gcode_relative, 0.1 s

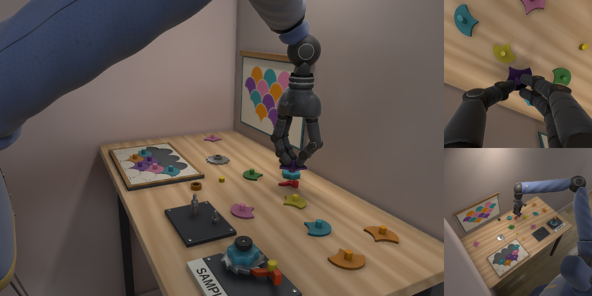R 820 -257 94, 1 0 -100, -30 95 -1, 6, tips 0 -15 176, 15 14 178, -15 13 177. Base. Camera 224 -878 395, 49 81 -32, 86 -51 2

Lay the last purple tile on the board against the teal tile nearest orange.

G91 G1 X-11.8 Y25.2 Z0.1 A0.2 B0.0 C-2.8 S0.0
